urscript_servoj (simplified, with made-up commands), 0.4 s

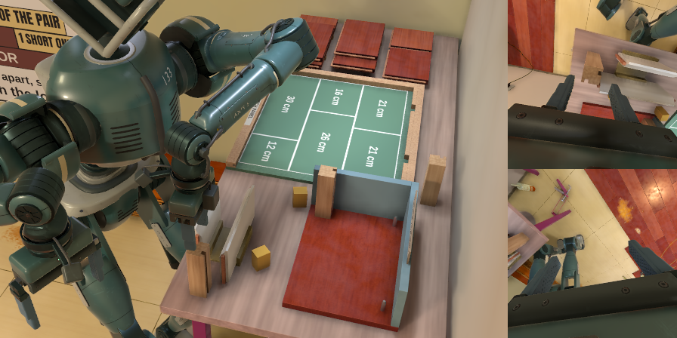R joints 139 79 -114 116 -71 108 -142, 342 -370 240, 0 0 -100, 0 -100 0, 110. L joints 117 -2 -100 94 116 -79 -64, 346 -95 170, 1 1 -100, -42 91 0, 56. Torso joints 341. Base. Camera 958 -643 1012, -50 58 -65, 76 65 0
right: servoj([2.4217, 1.3757, -1.9832, 2.0222, -1.2385, 1.8859, -2.4763])
right: rq_move(0)
left: servoj([2.0357, -0.0338, -1.7535, 1.6363, 2.0208, -1.3704, -1.1228])
left: rq_move(125)
set_torso([0.341])
set_base([0.000, 0.000, 0.0000])

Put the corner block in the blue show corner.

left: servoj([2.0046, -0.0341, -1.7730, 1.6492, 1.9933, -1.3403, -1.1124])
